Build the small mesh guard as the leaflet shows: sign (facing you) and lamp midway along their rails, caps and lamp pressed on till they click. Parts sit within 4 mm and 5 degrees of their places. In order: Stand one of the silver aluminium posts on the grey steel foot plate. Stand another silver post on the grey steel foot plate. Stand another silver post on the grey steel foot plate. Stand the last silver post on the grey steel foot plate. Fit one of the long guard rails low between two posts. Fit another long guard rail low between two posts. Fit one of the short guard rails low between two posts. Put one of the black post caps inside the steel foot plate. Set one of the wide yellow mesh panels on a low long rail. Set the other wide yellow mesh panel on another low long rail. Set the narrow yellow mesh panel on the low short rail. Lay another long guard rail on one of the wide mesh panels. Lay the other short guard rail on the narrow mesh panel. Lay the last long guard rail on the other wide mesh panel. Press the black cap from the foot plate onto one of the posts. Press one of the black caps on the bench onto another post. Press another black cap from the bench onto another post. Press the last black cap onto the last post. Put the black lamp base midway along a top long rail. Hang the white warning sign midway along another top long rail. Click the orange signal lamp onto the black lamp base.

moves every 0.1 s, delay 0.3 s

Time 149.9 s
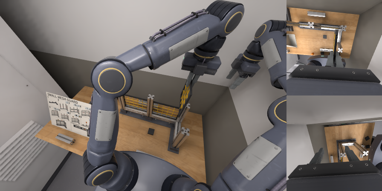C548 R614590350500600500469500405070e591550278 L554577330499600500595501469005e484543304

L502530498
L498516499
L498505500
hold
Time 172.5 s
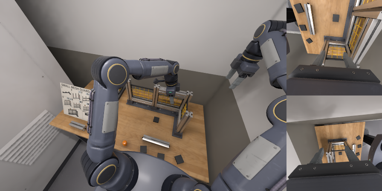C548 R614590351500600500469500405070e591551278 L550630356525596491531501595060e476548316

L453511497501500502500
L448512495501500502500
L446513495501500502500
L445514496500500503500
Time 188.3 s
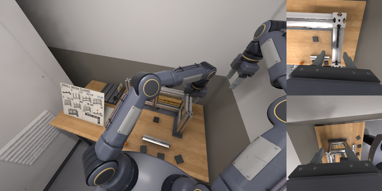C548 R614590351500600500469500405070e591550278 L573629353500600499593500462065e503565320

L466517512497518503500
L468517506498518503500
L470519500499518503500
L472520495499518502500
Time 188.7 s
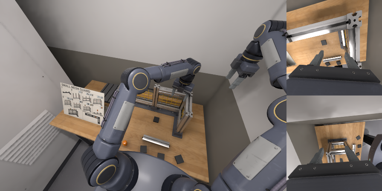C548 R614590351500600500469500405070e591550278 L558633362496600496580500440070e494564325

L475521489498518503500e483500506
L475522485498518503500
L478524479499517503500
L479525474499517503500
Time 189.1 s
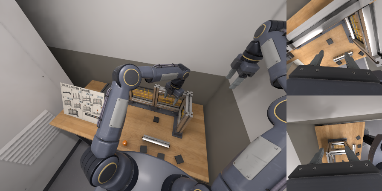C548 R614590351500600500469500405070e591550278 L546642362491599495560502420070e485562328

L481526469499518504500
L482526467499518504500
L483527465499518503500
L483527465499518503500
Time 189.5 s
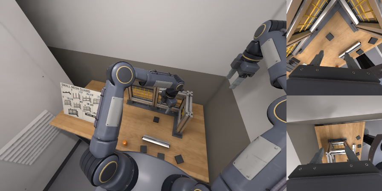C548 R614590351500600500469500405070e591550278 L537653352485599497536502407070e480561329

L483527465500518503500
L483526466500517503500
L483527465499517504500e511506502
L483528465499518504500
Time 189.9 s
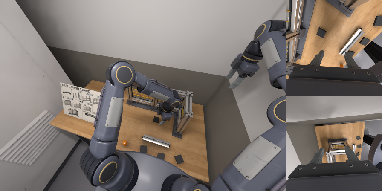C548 R614590351500600500469500405070e591550278 L529665337479598501509503400070e480560328

L484529468499517503500
L485532470499515503500
L490530480499510502500
L495526491
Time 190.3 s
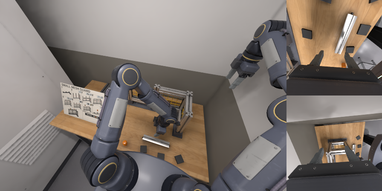C548 R614590351500600500469500405070e591550278 L522677323475597506482502402070e485561328

L498515497500501500500
hold
hold
hold
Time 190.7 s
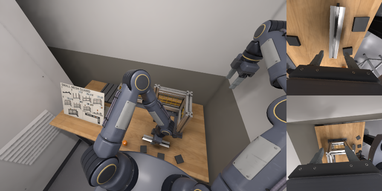C548 R614590351500600500469500405070e591550278 L519690316473596508470500405070e495568328

hold
hold
hold
L500500500
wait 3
L501512501
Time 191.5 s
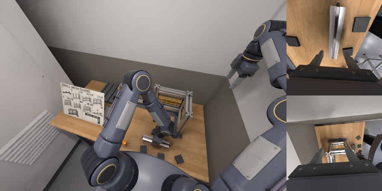C548 R614590351500600500469500405070e591550278 L519690316473596509470500405070e495569329

L501524501
L500530500
L500529500
L499525500e511521505
L499519499e507517505
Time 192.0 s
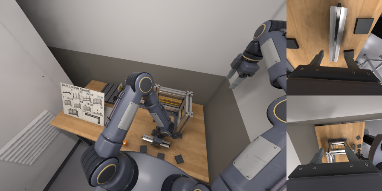C548 R614590351500600500469500405070e591550278 L520696316473596509470500405070e499573330

L499510499
hold
hold
L499499500500500499460
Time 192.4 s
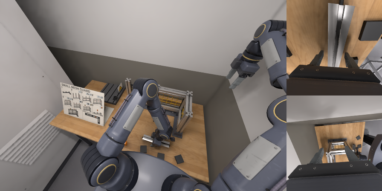C548 R614590351500600500469500405070e591550278 L520707316473596509470500405070e504581331

L499499500500500499460
L499499500500500500460
hold
L499500499500500500460
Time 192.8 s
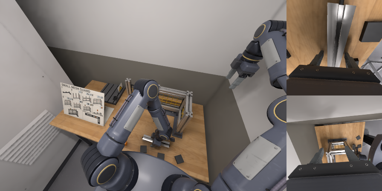C548 R614590351500600500469500405070e591550278 L520708316474596509470500405070e504582331

L499500499500500500460
L499500499500500500460
hold
hold
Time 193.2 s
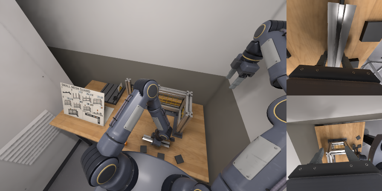C548 R614590351500600500469500405070e591550278 L520708316474596509470500405040e504582331

hold
L499482499
L499464499
L499452500
L499446501
L498445504
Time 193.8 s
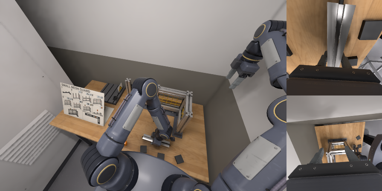C548 R614590351500600500469500405070e591550278 L519703316474596508469500405040e503580331

L497446508
L495450514
L493451520e461478492
L491455528
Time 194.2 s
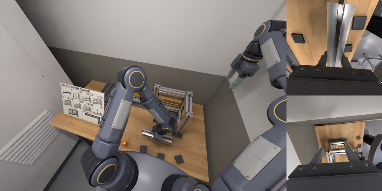C548 R614590351500600500469500405070e591550278 L519680318474596509469500405040e490563327

L489460534
L488467539
L487473543
L486477545
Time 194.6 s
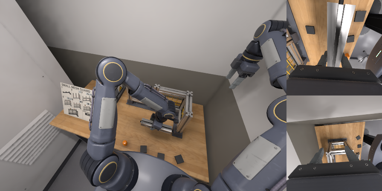C548 R614590351500600500469500405070e591550278 L516659328474596508469500405040e474553323

L486477546
L486478546
R499499498 L485477547
L486478546
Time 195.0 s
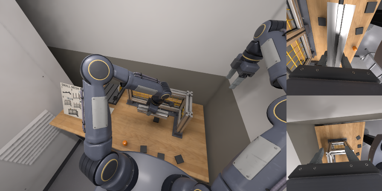C548 R614590351500600500469500405070e591550278 L511648347474596508470499405040e463550322

L486478546
L486478545
L486478546
L486478546
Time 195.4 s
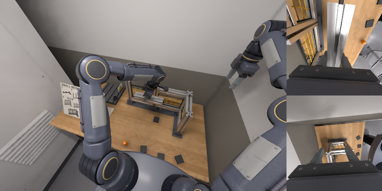C548 R614590351500600500469500405070e591550277 L505638368474596508470500405040e459552324

L486479545
L486482545
L487488542
L491504528e506521516
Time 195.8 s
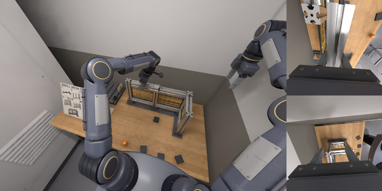C548 R614590351500600500469500405070e591550277 L498629389474596508470499405040e459557328

L496517511
L499514502
L500503499
hold
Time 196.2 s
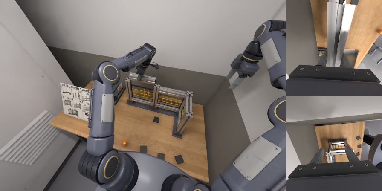C548 R614590350500600500469500405070e591550277 L494628404474596508470500405040e463565335

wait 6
L500498498
hold
hold
hold
L500502499
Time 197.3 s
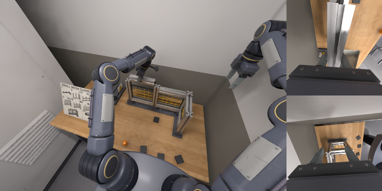C548 R614590350500600500469500405070e591550277 L494630405473596508470500405040e463567336

L501506499
L500508499
L500508499
L500509499
L500510499
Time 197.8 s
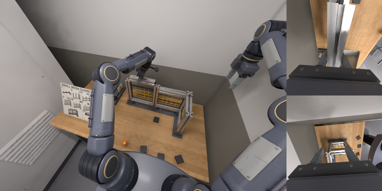C548 R614590350500600500469500405070e591550277 L494633405473596508470500405040e463567337

L499509499
L500508499
L500504498
hold
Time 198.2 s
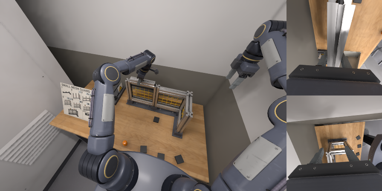C548 R614590350500600500469500405070e591550277 L494637405473596508470500405040e463568338

hold
L500505499
L500512499
L499514499
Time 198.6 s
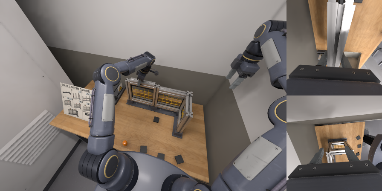C548 R614590350500600500469500405070e591550277 L494639405473596509470500405040e463569338

L499511499
L500509498
L500508498
hold
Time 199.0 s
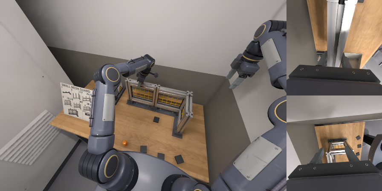C548 R614590350500600500469500405070e591550277 L494644405473596508470500405040e463570339

L499503499
hold
hold
L499503498500501500520
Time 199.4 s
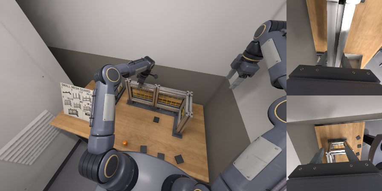C548 R614590351500600500469500405070e591550277 L494647405474596509470500405040e463571340

hold
hold
hold
hold
L499500499500500500500
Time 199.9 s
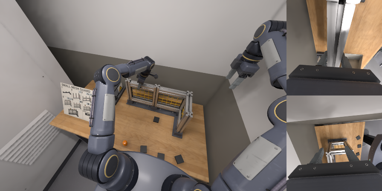C548 R614590351500600500469500405070e591550278 L494646405474596509469501405040e463571340

L499499499
hold
hold
L500482499
L499465498
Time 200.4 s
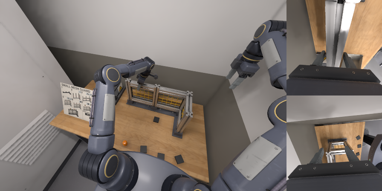C548 R614590350500600500469500405070e591550277 L494647405474596509469500405060e463571340

L495456493500498498500
L489457486499496497500
L479465477499493495500
L470473468499491492500
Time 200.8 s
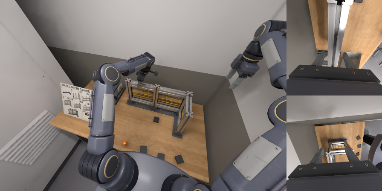C548 R614590350500600500469500405070e591550277 L494638404474596509469500405060e463569338

L466478464498489490500
L467479464498489490500e462478468
L468479464498489491500
L469480466498490491500
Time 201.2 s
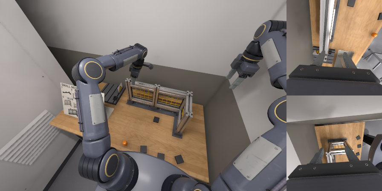C548 R614590350500600500469500405070e591550277 L484624394482598505480502402060e452557328

L473482470498491492500
L479486476499493494500
L488492486499496497500
hold
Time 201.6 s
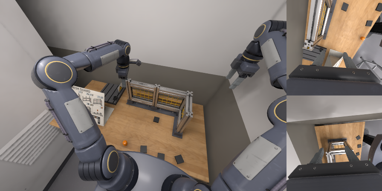C548 R614590351500600500469500405070e592550278 L470615379496600501496501400060e437547312

hold
L500500499500500500500
hold
hold
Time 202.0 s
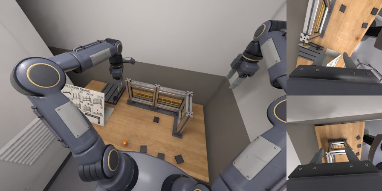C548 R614590351500600500469500405070e592550278 L466612375500600500501500400060e433544304

L500499499 B501504500
B502511500
B503520500
B504528500
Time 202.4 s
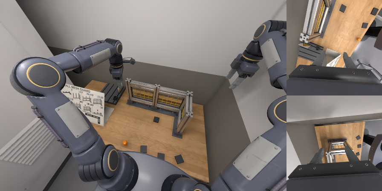C548 R614590351500600500469500405070e592550278 L466612375500600500501500400060e433544304

B505535500
B506541500
B507547500
B508554500
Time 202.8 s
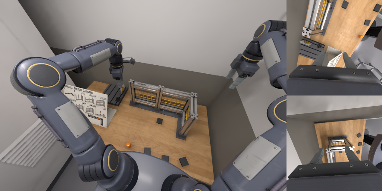C548 R614590351500600500469500405070e593550277 L466612375500600500501500400060e435544303

B508558500
B509562500
B509565501
B510569501
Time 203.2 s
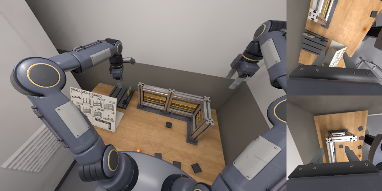C548 R614590351500600500469500405070e594550276 L466612375500600500501500400060e436544303

B510569500
B511570500
B510568500
B510568500
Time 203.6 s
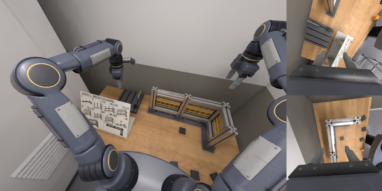C548 R614590351500600500469500405070e595550276 L466612375500600500501500400060e437544302

B509565500
B509560501
B508558501
B507551500
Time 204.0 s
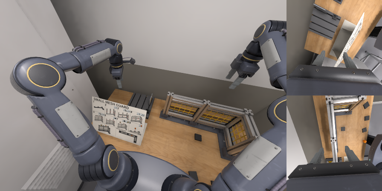C548 R614590351500600500469500405070e595550276 L466612375500600500501500400060e437544302

B507545500
B506539500
B505531500
B504525500
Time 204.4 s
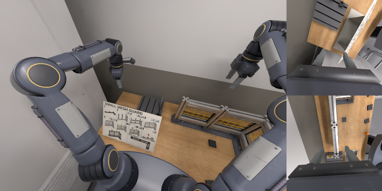C548 R614590351500600500469500405070e594550276 L466612375500600500501500400060e436544302

B502516500
B501509500
hold
hold
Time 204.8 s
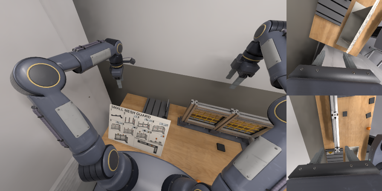C548 R614590350500600500469500405070e593550277 L466612375500600500501500400060e435544303

hold
hold
R500501497
R507511489
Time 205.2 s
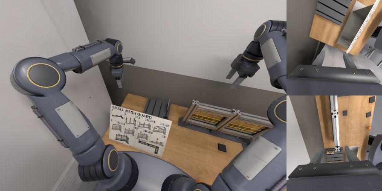C548 R614590351500600500469500405070e591550278 L466612375500600500501500400060e433544304

R514522480
R519529473
R521533470
R522536469
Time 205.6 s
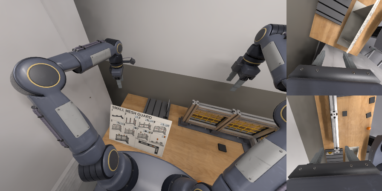C548 R616594348500600500469500405070e593549275 L466612375500600500501500400060e433544304

R522535469
R521534470
R521536468
R521534469
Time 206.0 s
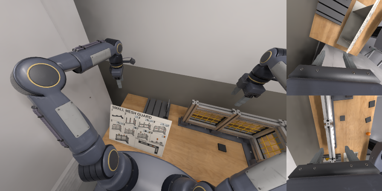C548 R625609335500600500469500405070e596546263 L466612375500600500501500400060e433544304

R522535469
R522536469
R520537471
R519539473
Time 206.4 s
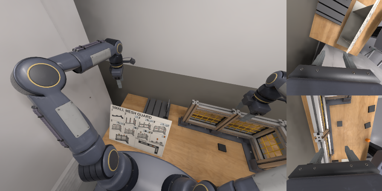C548 R635625322500600500469500405070e598545256 L466612375500600500501500400060e433544304

R516541477
R513544481
R510547484e518516507
R507550488
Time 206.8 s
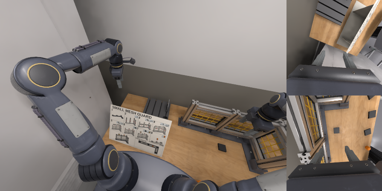C548 R643642310500600500469500405070e602546253 L466612375500600500501500400060e433544304

R505549492
R503551495
R501550498
R500551498
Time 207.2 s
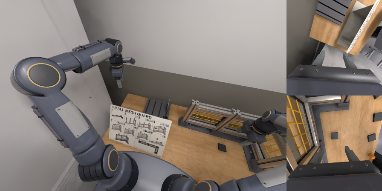C548 R648663304500600500469500405070e609553256 L466612375500600500501500400060e433544304

R500547498
R499540499
R499529500
R499515499
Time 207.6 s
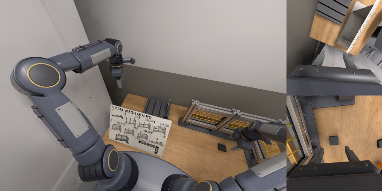C548 R648686303499600500469500405070e617564264 L466612375500600500501500400060e433544304

R500504499
hold
hold
hold
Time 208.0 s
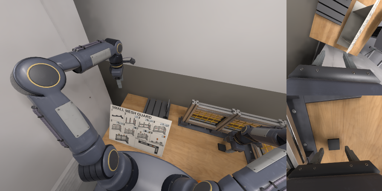C548 R648697303500600500469500405070e621573269 L466612375500600500501500400060e433544304

hold
hold
R500499500
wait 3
R499513500e506511503
R499527500e509522508
R499529500e508523510
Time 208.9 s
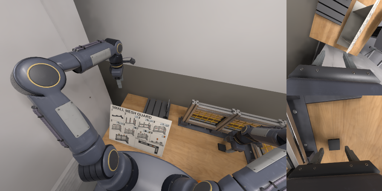C548 R648697304500600500469500405070e621573269 L466612375500600500501500400060e433544304

R500522500e505518508
R500511499e503510504
R499503499e501504501
Re500501501
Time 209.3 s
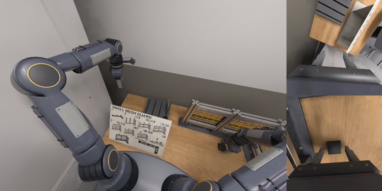C548 R648705304500600500469500405070e624580272 L466612375500600500501500400060e433544304

R499499499500500500460
R500499499500500500460
R500499499500500500460
R500499500500500500460
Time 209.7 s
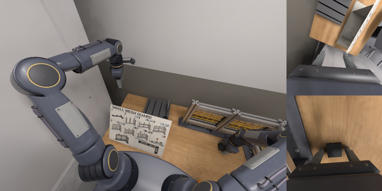C548 R648709304500600500469500405070e625582273 L466612375500600500501500400060e433544304

R499499500500500499460
R499499500500500500490
R499499499500500500490
R500499499500500500490
